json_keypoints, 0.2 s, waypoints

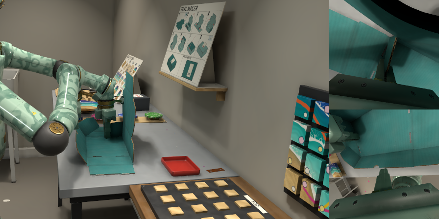R 392 -36 100, 11 37 -92, -3 -93 -37, 0. L 531 98 16, 6 1 -100, 14 -99 0, 2. Base. Camera 293 -1300 468, 32 92 -23, 95 -31 7
{"right": {"points": [378.6, -80.7, 210.5, 392.1, -27.2, 103.5, 391.5, -45.7, 96.0]}, "left": {"points": [523.6, 96.8, 135.3, 532.8, 86.7, 15.6, 529.5, 109.0, 15.5]}, "base": [0.0, 0.0, 0.000]}

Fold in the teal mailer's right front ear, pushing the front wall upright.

{"right": {"points": [360.3, -96.8, 187.8, 372.7, -44.7, 80.0, 372.0, -63.4, 72.7]}, "left": {"points": [525.4, 97.7, 129.9, 533.1, 88.1, 10.2, 530.3, 107.9, 10.1]}, "base": [0.1, -0.1, 0.000]}
